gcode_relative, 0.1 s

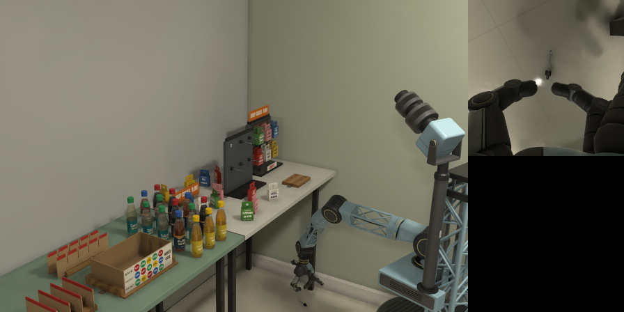R 829 23 109, 0 0 -100, -11 -99 0, 22, tips 0 -26 158, 30 125 157, 0 19 160, -30 124 157. Base. Camera -1148 2176 1901, 73 -60 -31, -63 -77 0

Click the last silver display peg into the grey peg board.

G91 G1 X0.0 Y0.0 Z0.0 A0.0 B0.0 C0.0 S17.6
M100 (thumb) 0.0 2.5 0.2
